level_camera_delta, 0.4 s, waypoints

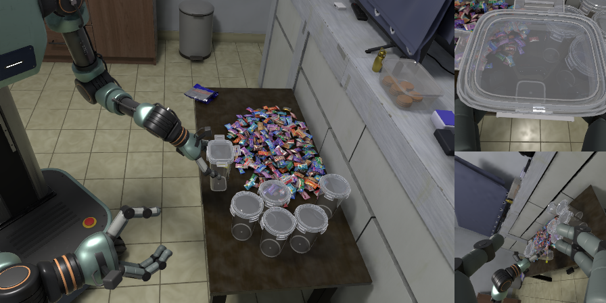R -74 578 376, 80 12 59, 21 86 -46, 66, tips 0 -43 142, 12 41 143, -12 41 143. L 39 798 774, 70 71 6, 9 0 -100, 68, tips 0 46 144, 12 -40 146, -12 -39 147. Camera 1383, 6 69 72, 100 -9 0

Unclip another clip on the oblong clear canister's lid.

R500500500500500500501t500500500i500500500m500500500 L519570535500469500485t500465493i500526495m500526494
